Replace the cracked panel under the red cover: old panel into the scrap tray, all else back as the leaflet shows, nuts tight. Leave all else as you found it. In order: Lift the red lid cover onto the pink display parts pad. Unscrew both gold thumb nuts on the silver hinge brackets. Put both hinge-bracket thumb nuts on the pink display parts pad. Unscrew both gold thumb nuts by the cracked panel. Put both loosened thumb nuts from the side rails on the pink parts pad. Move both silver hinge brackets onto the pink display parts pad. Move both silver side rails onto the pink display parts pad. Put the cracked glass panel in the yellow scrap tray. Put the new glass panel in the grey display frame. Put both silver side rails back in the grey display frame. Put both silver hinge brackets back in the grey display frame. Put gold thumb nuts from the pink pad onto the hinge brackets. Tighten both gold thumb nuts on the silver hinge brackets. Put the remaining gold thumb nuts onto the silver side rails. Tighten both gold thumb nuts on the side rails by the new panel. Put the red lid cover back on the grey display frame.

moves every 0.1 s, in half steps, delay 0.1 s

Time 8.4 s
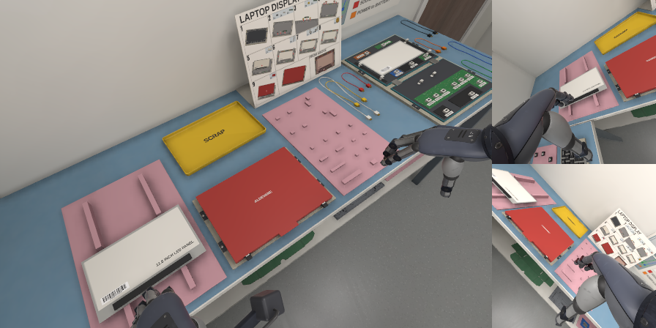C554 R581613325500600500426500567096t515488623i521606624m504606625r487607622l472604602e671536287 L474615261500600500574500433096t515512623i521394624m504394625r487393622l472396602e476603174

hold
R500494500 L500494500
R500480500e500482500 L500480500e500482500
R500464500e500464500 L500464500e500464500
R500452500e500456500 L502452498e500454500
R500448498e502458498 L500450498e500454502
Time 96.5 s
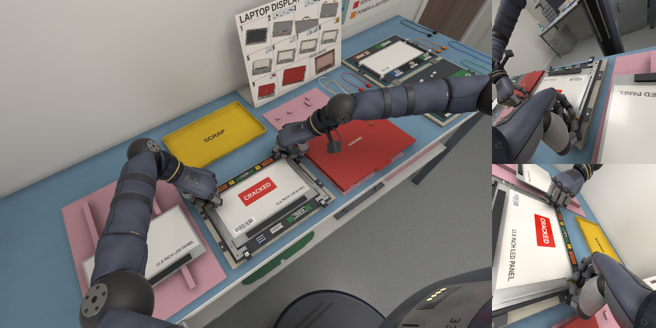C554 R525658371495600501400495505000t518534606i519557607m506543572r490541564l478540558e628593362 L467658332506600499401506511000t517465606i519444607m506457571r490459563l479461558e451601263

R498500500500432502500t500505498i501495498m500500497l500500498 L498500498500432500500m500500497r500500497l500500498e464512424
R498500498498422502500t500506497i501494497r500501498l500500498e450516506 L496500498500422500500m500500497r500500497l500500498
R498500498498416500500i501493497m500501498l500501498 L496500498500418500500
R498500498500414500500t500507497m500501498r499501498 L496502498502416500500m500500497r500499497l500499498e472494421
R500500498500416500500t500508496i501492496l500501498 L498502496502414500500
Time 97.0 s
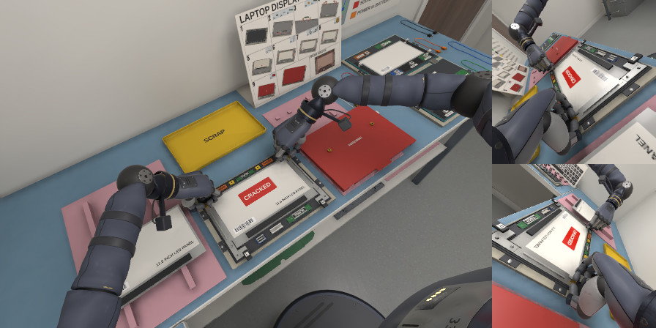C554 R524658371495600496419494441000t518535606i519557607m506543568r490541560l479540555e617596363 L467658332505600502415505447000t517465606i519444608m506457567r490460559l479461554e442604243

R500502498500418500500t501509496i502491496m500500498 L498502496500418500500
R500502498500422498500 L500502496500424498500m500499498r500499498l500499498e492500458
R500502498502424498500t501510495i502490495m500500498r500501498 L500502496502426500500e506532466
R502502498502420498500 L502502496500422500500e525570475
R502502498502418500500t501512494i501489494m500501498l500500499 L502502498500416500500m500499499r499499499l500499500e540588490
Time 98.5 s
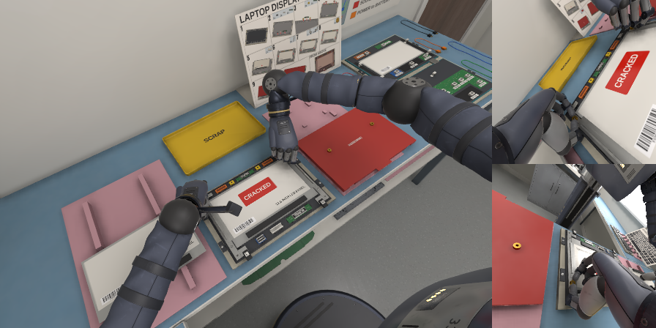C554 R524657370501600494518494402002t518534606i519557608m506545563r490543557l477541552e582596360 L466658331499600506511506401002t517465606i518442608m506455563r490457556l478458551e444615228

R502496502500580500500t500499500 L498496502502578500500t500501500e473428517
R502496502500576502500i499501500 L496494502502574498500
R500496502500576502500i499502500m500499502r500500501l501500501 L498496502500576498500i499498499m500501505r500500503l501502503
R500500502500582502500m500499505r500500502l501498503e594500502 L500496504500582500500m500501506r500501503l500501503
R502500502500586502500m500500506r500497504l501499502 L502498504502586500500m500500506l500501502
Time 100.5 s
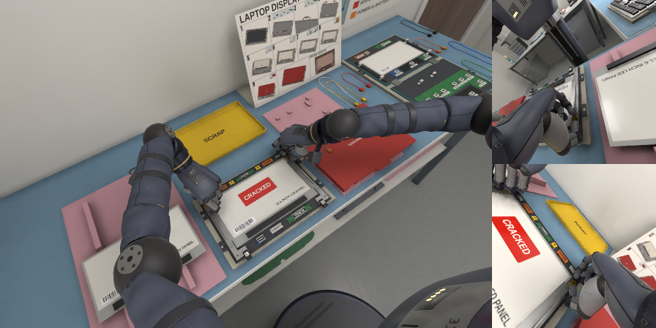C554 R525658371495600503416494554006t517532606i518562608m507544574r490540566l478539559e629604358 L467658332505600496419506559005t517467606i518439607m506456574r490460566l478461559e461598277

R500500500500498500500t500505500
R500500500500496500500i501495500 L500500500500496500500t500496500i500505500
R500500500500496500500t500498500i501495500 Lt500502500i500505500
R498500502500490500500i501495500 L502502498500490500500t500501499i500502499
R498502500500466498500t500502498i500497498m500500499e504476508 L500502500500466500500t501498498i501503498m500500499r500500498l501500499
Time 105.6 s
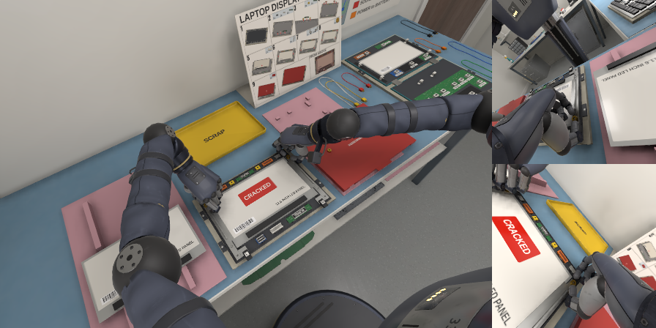C554 R525658371495600503416494553006t517532607i518562608m506544574r490540566l478539559e629604358 L467658332505600496419506559005t517467606i518439608m507456574r490459566l479461559e462597277

R500498500500498500500 L500502498500498500500
R498498500500496500500 L500502498502496500500t500496500i501505500
R498500500500494500500t500498500i500495500 L500500500500494500500t500502500i500501500
R498500500500482500500t500498499i500499500 L500500500500482500500t501498498i500504498m500500499r500500499l500500499
R498502500500456500500t501503497i501496498m500500499e505462512 L500502500500456500500t501493495i501508495m500500497r500500497l500500497
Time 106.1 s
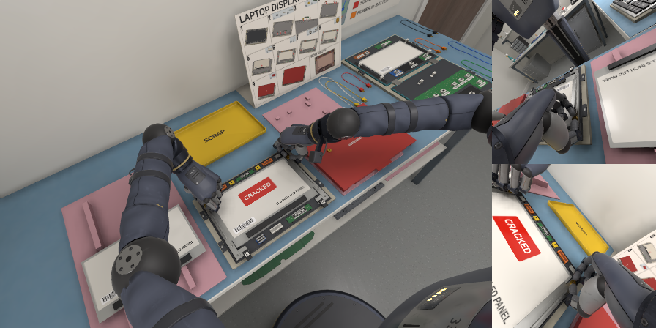C554 R525658371495600503414494551001t517535607i518557608m506544574r490540566l479539559e629603358 L467658332505600496418506557000t517465607i519442608m507456574r490459566l479461559e461597277

R498502498500436498500t501508495i501493495m500500497r500500497l500500498e499436520 L498502500500436500500t502489494i502510494
R500500498500432500500t501510495i502491494l501500497e489434521 L498500500500432500500m500500497r500500497
R500498500498436500500t501510495i502490494m500500497 L498500500502436500500t501488494i502511494m500500497r500500497l501499498
R500498502500440500500m500500497r500500497l501501497 L498500498502438500500m500500497l501499498e459512432
R498498500500438502500m500500497 L498500498500438498500m500500497r500500497l501499498
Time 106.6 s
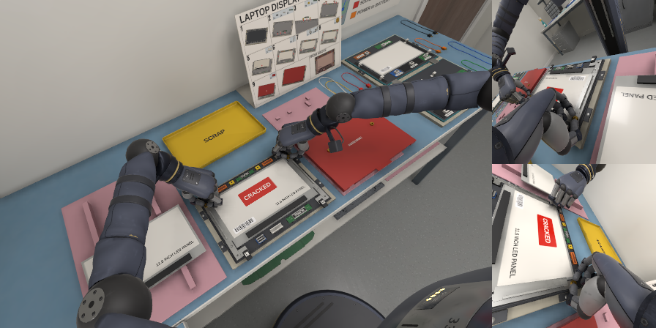C554 R525658371495600500400495501000t517535606i519557608m506544571r490540563l479539557e627591362 L467658332506600499400506508000t518465606i519443607m507456570r490460562l479461556e450602262

R498500500500430500500m500500497r500500497l500500498 L498502498500430498500m500500497r500500497l500500498
R498500498500420500500m500500497r500501497l500500498 L498502498500422500500
R498500498498416500500 L498502498500416500500m500500497r500499497l500500498e468498415
R498500498498414500500m500500497r500501497l500501498 L498502498502414500500
R500500498500414500500e410502502 L498502498502416500500
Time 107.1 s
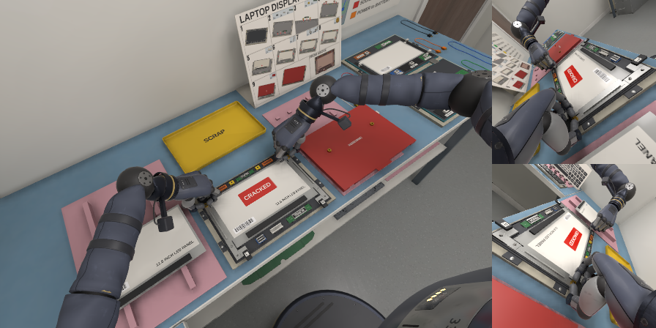C554 R524658371495600497422494438000t518535606i519556608m507544567r490541559l479540553e615596363 L467658332505600503418505443000t517465606i518443608m507456566r490459558l479460553e441603242

R500500498500420500500m500500497r500501498l500501498 L498502496500420500500m500499498r500499499l500499499
R500500498500424498500 L500502496500424500500e496508462
R500500498500422498500 L502504498500426500500e513548469
R502500498500418498500m500501499r500501499l500501500 L502504498500420500500r499499499l500499499e531580481
R502500498500422498500 L502502498500420500500e540584494
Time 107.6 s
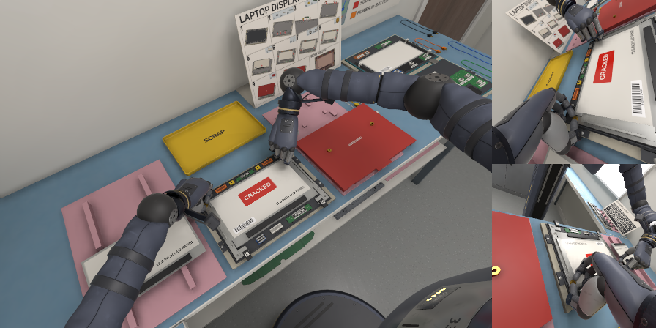C554 R524658370498600494486494401000t518535606i519556608m507544563r490542557l478541551e592596362 L466658332501600505479505402000t517464606i518443608m507455563r490458557l478459552e439605229

R500500498500450498500 L500502500502448502500
hold
R500500500500496498500
Rt501508496i502492495 L500502500500500500500
Rt500504498i501495497l500500499
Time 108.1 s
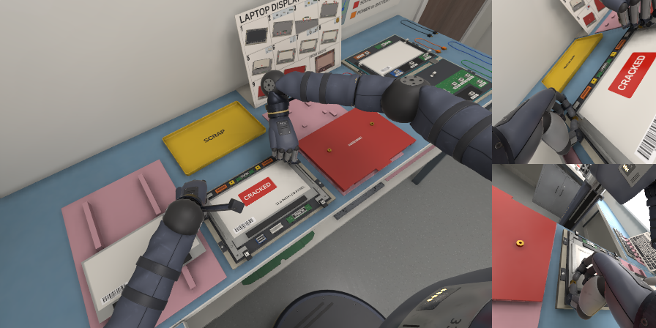C554 R524658370501600494523494403001t518535606i519556608m507545563r490543556l478542551e580594360 L466658332499600506517506402000t517464606i518443608m507455563r490457556l478458551e444616228

Rt500502499i501497498 Lt501492496i502509495
R500500500500498500500t500501500i500499500l501500500 L502502500498498500500t500497499i500503499
R500500502500502500500t500499500i500501500l500500501 L502502500500502500500t500501500i500499500
R500498502502534500500t500498500i499502500 L502502500500536500500t500502500i500498500e486476495
R500498502502568500500t500497500i499503500 L502502500498570500500t500503500i499497500e466434500
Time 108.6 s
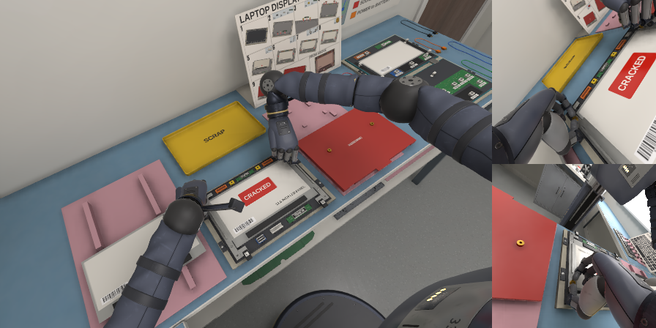C554 R524658370501600494524494403001t518535606i519557608m507545563r490543556l478542551e580594359 L466658332499600506518506402000t517465606i518443608m507455563r490457556l478458551e444616228

R502498504498580500500 L500498502500580500500t500503500i500498500e462414512
R504498504498578500500t500499500i500503500m500499503r500499502l501499502 L498494502500576500500t500501500
R502498502500576500500m500499506r500499504l501499503e591502510 L496494502500574500500i500498500m500500501r500500501l500500501
R502498500500578502500t500501500i500501500r500497505l501498505 L500498502500578498500m500501505r500500503l500502504
R502498500500584502500m500500506r500499506l500499503 L500496502502584498500m500502507r500501504l500501503
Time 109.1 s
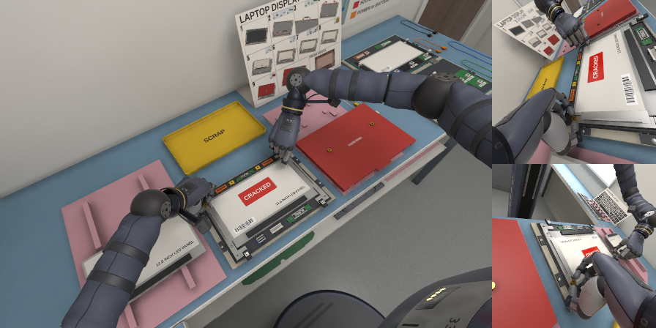C554 R524657371498600495457495410005t518532606i518561608m507544566r490542558l478541553e601596364 L466658332502600504451505413005t517467606i518440608m507455563r490457556l478458551e439603232

R502500500498588502500m500500506l500500503e590490498 L502498502502586498500m500502508r500502507l501501504
R502500502498586502500r500500504l500500502 L504498502500584500500m499500506r500501504
R504500502500582500500e564466497 L504498502500582500500r500499504l501502504e530488587
R504500500500574500500r500500502l500500501 L502500502500576500500m500499502r500500502
R502500498500564502500l500500501 L500502500500566500500r500501503l501501503
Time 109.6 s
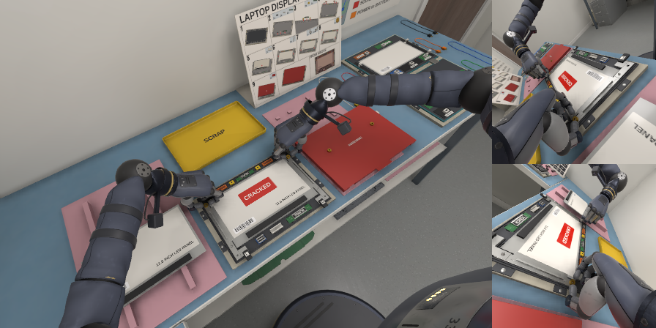C554 R524657371495600498408495460005t518533606i518561608m507544573r490540564l478540557e623592363 L467657332506600502406506466004t517467606i518438608m506457572r490459563l478460556e445603251

R502500496500560502500e526496495 L500502498500560502500m500500501
R500500496500560500500l501499502e520522491 L500502500500560502500l500500501
R500502498500564500500l501499501e515550485 L502502500498564502500
R502502500500568500500e507566482 L502502500498566502500
R502502502502564502500e499568480 L502502500500562502500
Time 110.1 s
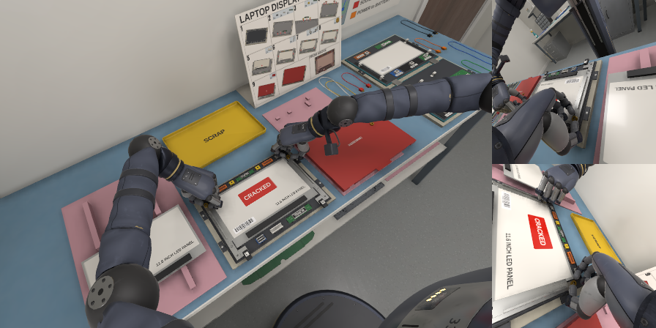C554 R525657371495600501402495519005t518533606i518561608m507544574r490540566l478539559e629594361 L467658332507600499404507527005t517467606i518438608m506457574r490460566l479461559e455600269

R500500504502540502500 L500500500500538502500
hold
R500500500500502498500
L500502500500500500500
R500500500
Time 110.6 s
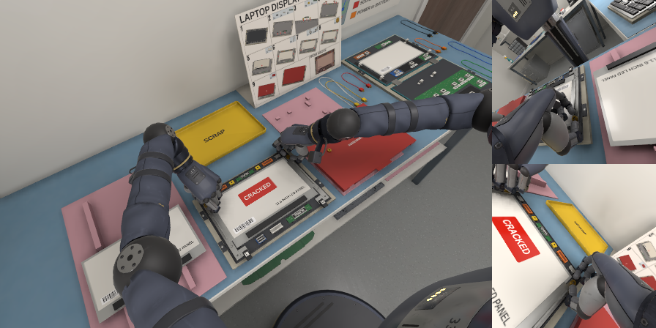C554 R525658371495600503416494553005t518533606i518561608m507544574r490540566l479539559e629603358 L467658332505600496419506559005t517467606i518438608m506457574r490460566l478461559e461598277

hold
Rt500505500i501495500 Lt500496500i500506499
R500500500500498500500 L500500498500498500500
R500500500500496500500t500504500i501495500 L500500498500496500500
R498500500500496500500t500498500i500499500 L500500500500494500500t500502500i500501500
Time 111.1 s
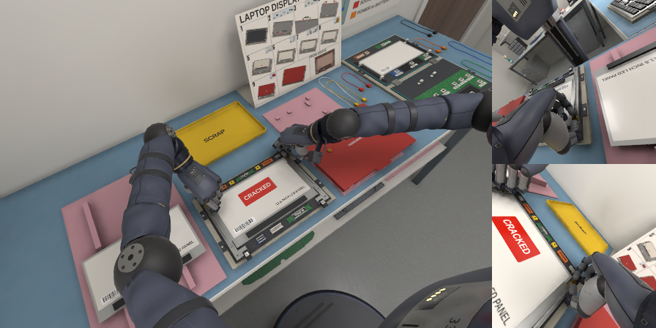C554 R525658371495600503415494553001t518535607i519558608m507544574r490540566l479539559e629603359 L467658332505600496419506558001t517465606i518442608m506457574r490460566l478461559e461598277

R498500500500490500500t500502497i500496497m500500499r500500499l500500499 L500500500500488500500t501498498i501504498m500500499r500500499l501499499
R498502498500464500500t501508495i501492495m500500497r500500497l500500497e504472508 L500500500500466500500t502493495i502508495m500500497r500500497l501499498
R498502498500440500500t501511494i501490494l501500497e501446516 L498500500500442500500t502489494i502510494l501499497
R498500498500432500500t501509496i501492496m500500497r500500497e491432520 L498500500500432500500m500500497r500500497
R500500500500436500500t501511495i502490495m500500497r500500497l501501498 L498500498500434500500t501489495i502511495m500500497r500500497l501500498
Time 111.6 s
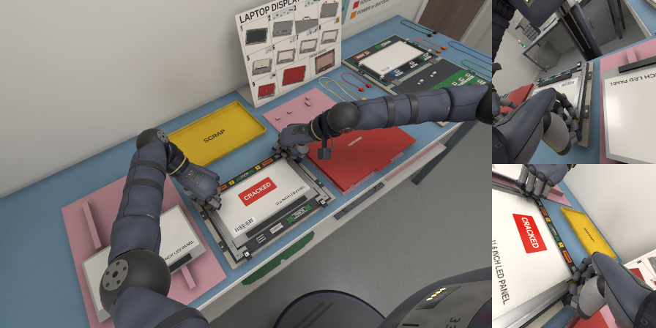C554 R525658371495600502407494535001t517535606i519557607m507544572r490540564l479539558e629596360 L468658332505600497409506542000t518465606i519443607m506457572r490460564l479460558e456600270

R500500502500440500500m500500497l500500498 L498500498502438498500m500500497l500500498e459514434
R498500502500440500500t501512494i502489494m500500497r500500497l500500498 L498500498500440498500m500500497r500500497l500500498
R498502500500434500500m500500497r500500497l500500498 L498502498500434500500i499511493m500500497l500500498
R498502500500424500500 L498502498500424500500t503488493m500500497r500499497l500499498
R498502498500418500500m500500497r499501497l500501498e436518505 L498502498502418500500e466502413
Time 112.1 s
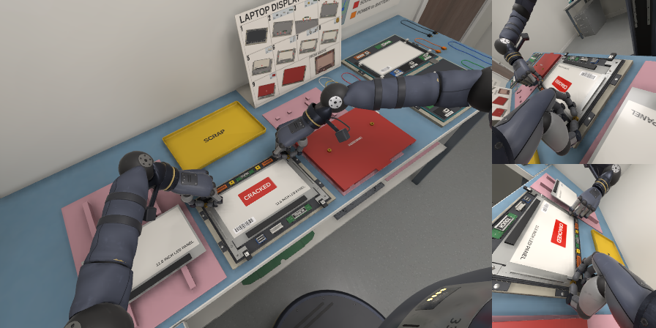C554 R524657371495600499405495470000t518535606i518557608m507544567r491540560l479539554e623593363 L467658332506600501403506476000t516465606i521444608m506457567r490460560l479460554e445603252

R498502498498416500500 L496502498502416500500t502488494m500499497r500499498l500499498
R498502498498414500500 L496502498500414500500
R500502498500418500500m500501498r500501499l500501499 L498502498500418500500
R500502498500422500500e412496496 L500504496502424500500m500499499r500499499l500499499
R500502498500424498500 L500504496502426498500e504528466
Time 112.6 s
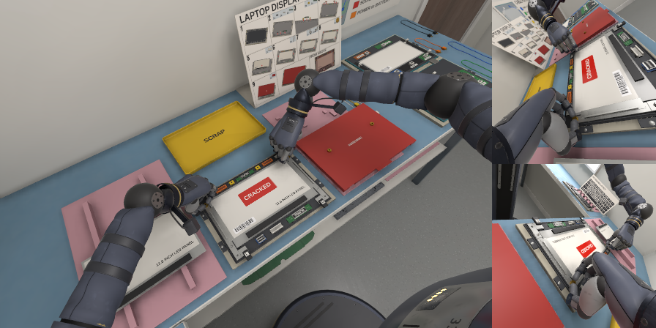C554 R524657370496600495453494412000t517535606i519557608m507544564r490541557l478541552e603596364 L466658332502600504448505415000t518465606i519444608m506456563r490459557l478459552e439602233

R500502498502420498500r500502499 L502504498500422498500e525570475
R500502498502416498500 L502504498500416500500r500499499e540590490
R500502498500436498500 L500502498500436502500
R500502498500470498500 L500502500500470502500
hold
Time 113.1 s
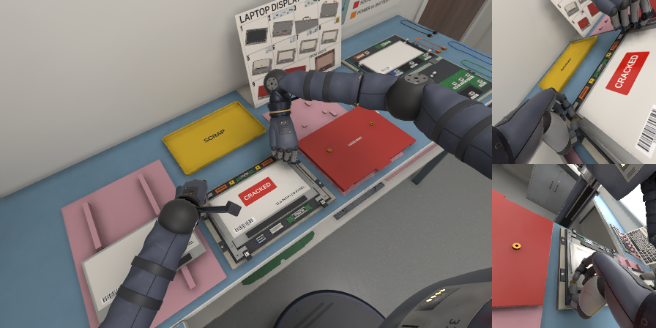C554 R524657370500600494520494402001t518535606i519557608m507545563r490543556l478541551e582594360 L466657332500600506514506401000t517464606i518443608m506455563r490458556l478458551e444616228

L500502500500500500500
R500502500
Rt501511494 Lt502490494i502511493
Rt501505497i501495497 L500502500500498500500t501495497i501505497
R500502500500498498500t500499500i500500501 Lt500501500i501500500
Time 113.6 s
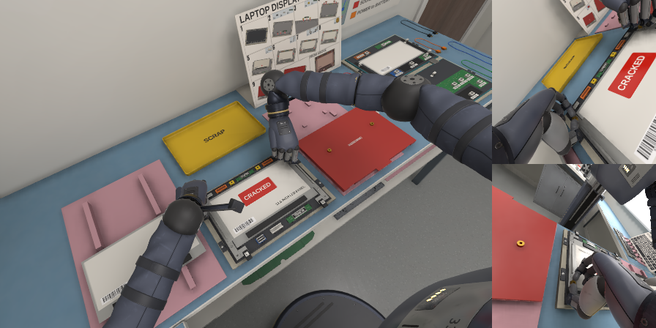C554 R524657370501600494523494403001t517535606i519557608m507545563r490543556l478541551e580594360 L466658332499600506517506402000t518464606i518443608m506455563r490458556l478458551e444616228

R500500502500520500500t500498500i500502500 L502502500500520500500t500502500i500498500
R500500504500556500500t500497501i500503500 L502502500498558500500t500503501i500497500e476454495
R500500504500578500500t500497500 L502500500498580500500t500503501i499497500e464422506
R502498502500580500500t500499500 L498494502500578500500t500502500e471424517
R502496502500576502500 L496494502502572500500t500500499
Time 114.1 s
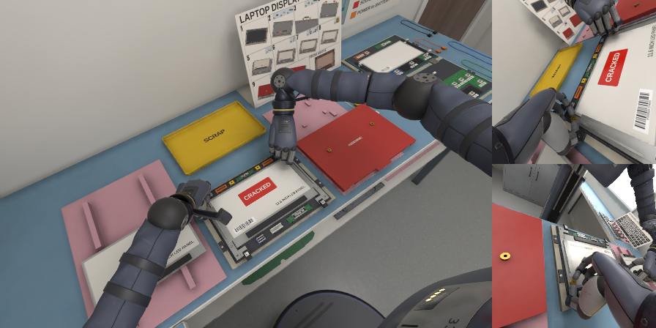C554 R524657370500600494497494400004t518533607i519559608m507545562r490543556l478541551e590595362 L466658332500600505490505401004t518467606i518440608m506455563r490458556l478458551e440608229

R502496502498576502500t500501500i500502500m500500501r500499501l500500501 L498496502502574498500t500499500i500499500m500501503r500501502l500501502
R502498502498580502500i499502500m500499505r500498503e590496504 L502496504500582498500m500502507r500501504
R502500502500586502500m500499506r500496505l501498505 L502496504500588500500m500502507l501503504
R502500502500586500500m500500506r500498506l500499503 L504498502502586500500m500500506r500501506l500501504
R504500500500584500500m499500506e568470497 L504500500502582498500m500500505
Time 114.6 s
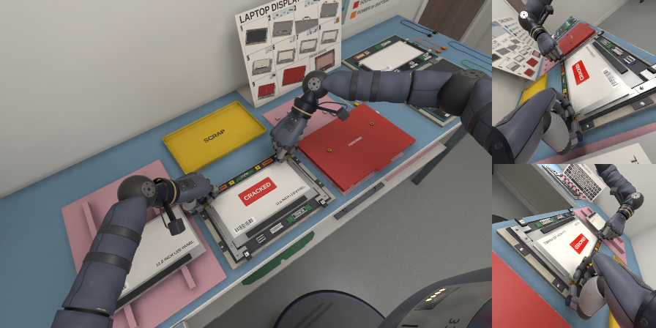C554 R524657371496600496430495429005t518533606i518561608m507544565r490542558l478541552e614595364 L466657332504600503426505433004t518467606i518439608m506457567r490459559l478459553e441604240

R502498500502578502500m499500505l501498503 L502498500500578500500t500501500m500500502r500501505l500500503
R502498500500568502500m500500502r500500502l501498503 L500500500498570502500m500500502r500500502
R502500498500560502500m500500502r500500502 L500502502498562502500m500500502r500500502
R502502498500558500500m500500502r500500502l500500502e520504495 L500502502500558500500l501500502
R500502496498562500500r500500502e519542487 L502502500500562500500e539478566
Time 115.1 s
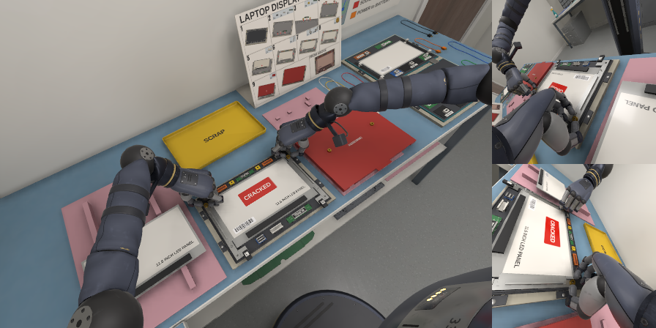C554 R525657371495600500400495498005t518533606i518562608m506544572r490540564l479538558e627587363 L467657332507600500400507505005t518468606i518438608m506457573r490460565l478461558e450602261

R502502498500568500500l500501501e513566481 L502502498500566502500
R502502502502570500500l500501501e503572480 L502500500500568502500
R502500504502550502500 L502502500498550502500
R500500502502522500500e496528492
R498500500500506500500 L498500498500504502500
